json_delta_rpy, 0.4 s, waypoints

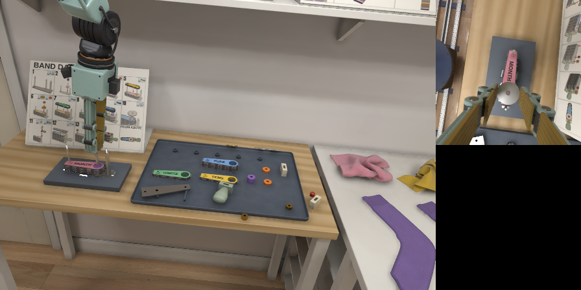R 698 -17 135, 0 14 -99, 100 0 0, 45. Base. Camera -104 -395 644, 86 1 -52, 6 -100 8

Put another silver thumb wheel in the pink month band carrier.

{"arm": {"position": {"x": -0.2, "y": 0.0, "z": -7.9}, "rotation": {"roll": -0.1, "pitch": -0.2, "yaw": -0.7}, "grip": 0.20}, "base": {"forward": 0.0, "left": -0.8, "turn_left": 0.0}}
